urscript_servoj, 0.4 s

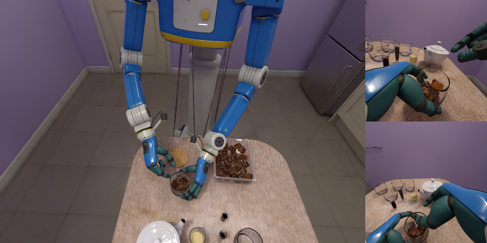R joints 14 12 -35 82 34 -32 39, 532 63 152, -5 70 -71, 100 7 0, 18, tips 15 24 125, 16 70 126, 6 43 73. L joints -2 8 -21 69 -41 -5 115, 526 102 38, 43 -66 -61, -84 -55 0, 77, tips 15 -1 124, 21 -93 125, 4 -93 125. Torso joints 797. Base. Camera 811 211 740, -64 -24 -73, -35 94 0
servoj([0.2448, 0.2158, -0.6195, 1.4354, 0.6001, -0.5664, 0.6785]) # right
rq_move(208) # right
set_thumb([0.015, 0.024, 0.125]) # right
set_index([0.016, 0.070, 0.126]) # right
set_middle([0.006, 0.043, 0.073]) # right
servoj([-0.0405, 0.1417, -0.3685, 1.2067, -0.7103, -0.0943, 2.0089]) # left
rq_move(51) # left
set_thumb([0.015, -0.001, 0.124]) # left
set_index([0.021, -0.093, 0.125]) # left
set_middle([0.004, -0.093, 0.125]) # left
set_torso([0.797])
set_base([0.000, 0.000, 0.0000])

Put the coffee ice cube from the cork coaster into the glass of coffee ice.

servoj([0.2301, 0.3017, -0.5748, 1.5975, 0.6397, -0.6784, 0.7081]) # right
rq_move(207) # right
set_index([0.015, 0.070, 0.126]) # right
set_middle([0.006, 0.043, 0.074]) # right
servoj([-0.0399, 0.1432, -0.3701, 1.2069, -0.7088, -0.0945, 2.0096]) # left
rq_move(91) # left
set_thumb([0.016, -0.013, 0.125]) # left
set_index([0.020, -0.085, 0.126]) # left
set_middle([0.004, -0.089, 0.125]) # left
